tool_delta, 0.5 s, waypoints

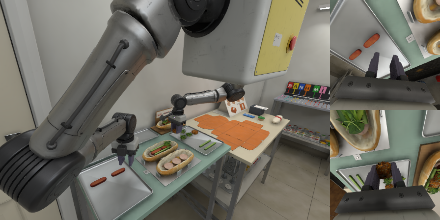R 85 429 813, 0 100 0, -67 0 74, 31. L -141 428 523, 1 100 0, 99 -1 -12, 29. Camera 514, 1 35 94, 100 -4 0

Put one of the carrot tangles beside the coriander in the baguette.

R602474502500500500497 L461422506501500553500
